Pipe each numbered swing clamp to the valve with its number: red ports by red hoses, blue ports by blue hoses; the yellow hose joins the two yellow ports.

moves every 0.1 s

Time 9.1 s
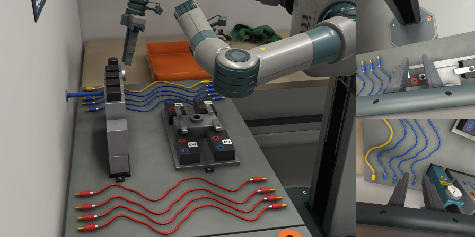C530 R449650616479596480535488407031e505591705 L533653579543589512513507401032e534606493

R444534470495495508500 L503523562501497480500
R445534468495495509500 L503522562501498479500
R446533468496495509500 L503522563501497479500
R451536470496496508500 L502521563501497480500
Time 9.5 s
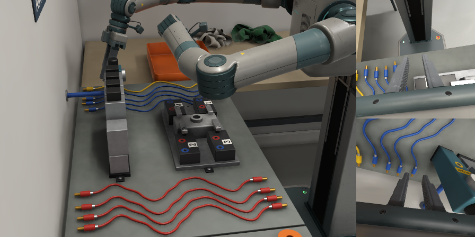C530 R428664605472592473542486410031e502601692 L534661603566574515518504402032e524617513

R459538474497497506500 L502522561501497481500
R474535483 L502526554500498483500
R487527491499499503500 L502530544500498486500
R497515496 L502529528500499491500
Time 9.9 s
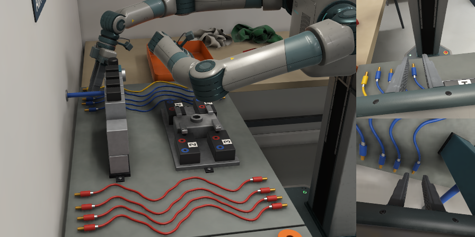C530 R419675600469590470545486412031e500609681 L534671621579559516520500402032e521629533

L501524513501499496500
R502500498 L501515503
hold
hold
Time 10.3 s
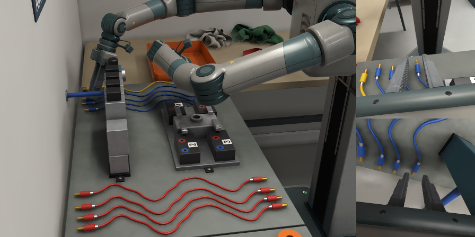C530 R419676599468590470545486412031e501610681 L534676623580557517521500402032e522634537

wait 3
L501499499
R502497499 L501499498
hold
L501499498
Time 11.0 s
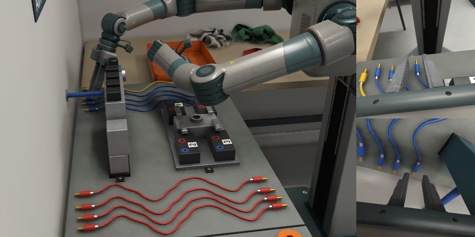C530 R419676599468590470545486412031e501610681 L534676622580557517521500402032e522634537

R502499500
R502499500
hold
hold
R502505499500500500493 L502505500500500500492
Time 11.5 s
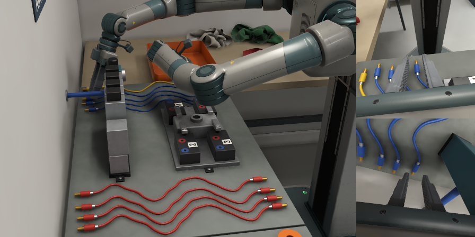C530 R419676599468590470545486412028e501610681 L534676622580557517521500402032e522634537

R501513497 L502513501
R501524496 L503523502e502509505
R501529495 L503528502e504513505
R502526496 L503524501e504512504
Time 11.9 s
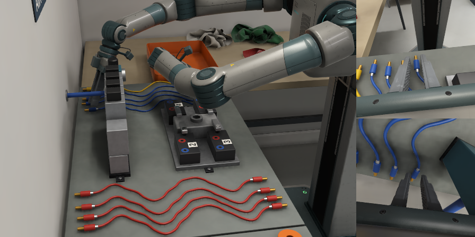C530 R419683598469590470545486412024e501614679 L534682623580557517521500402024e523637538

R502518498 L502517500e503509504
R501508500 L501509500
hold
hold
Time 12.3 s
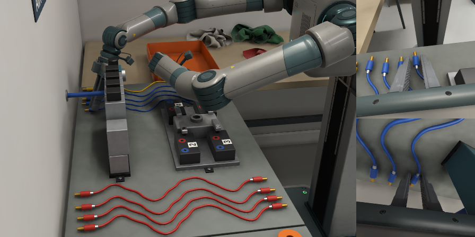C530 R419687598468590470545486412024e501616678 L534687623580557517521500402023e523639539

hold
R501500500499500500476 L501500500500499501476
hold
hold
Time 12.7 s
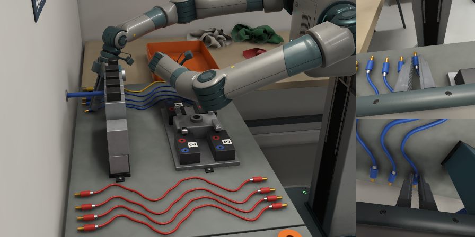C530 R419687598468590469545485412013e501616678 L534687623580557518522500402013e523639538

L501500499500500500500
hold
hold
L501493500
R502499500 L501484499
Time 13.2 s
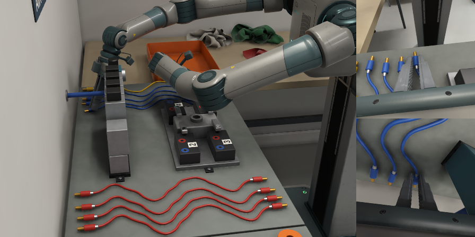C530 R419687598468590469545485412013e501616679 L534687623580557518522500402013e523639538

R505494502 L502470493500501503500
R509487505 L502461485500501506500
R516473509 L503459470501501513500
R525462512 L504463457502502518500
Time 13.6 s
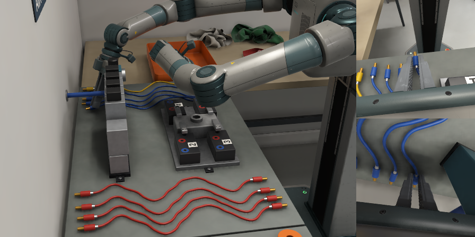C530 R421684599468590469545485412013e501614682 L534676619576563517521502402013e522632532

R536456514501502500500 L504468448503503522500
R545455514501503500500 L504472445503503523500
R552456514501505500500 L503473444503503523500
R556457514501505499500e508471535 L502474444502503523500e521464440
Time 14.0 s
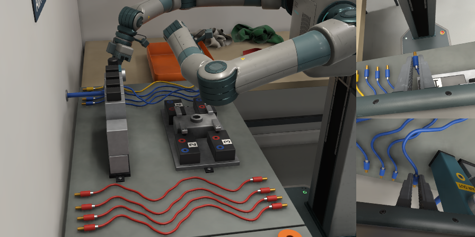C530 R434670604466589471542487410013e503606696 L536666601557580518516510402013e526620510

R558458507500506499500 L499475444502503523500
R558460498501506499500 L497477444501504523500
R555465482501507499500 L493480444501504523500
R550471466501507499500 L490482443500504524500
